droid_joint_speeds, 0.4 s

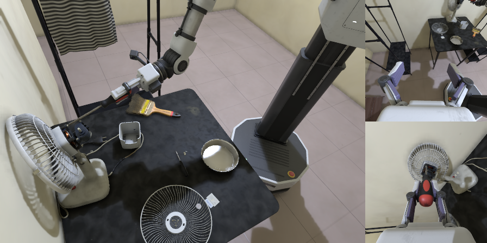R joints 108 49 75 -14 49 -118, 653 -731 1051, 81 -54 -21, -36 -19 -91, 25. L joints 151 45 120 60 -23 40, 545 274 1194, 51 -69 -51, -81 -58 -2, 96. Torso joints 797. Camera 1068 -445 1533, -63 -12 -77, -30 95 10

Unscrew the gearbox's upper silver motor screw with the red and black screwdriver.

[0.00, 0.01, 0.01, -0.01, 0.00, -1.33, 0.99, 0.00, 0.00, 0.00, 0.00, 0.00, 0.00, 0.00, 0.000]
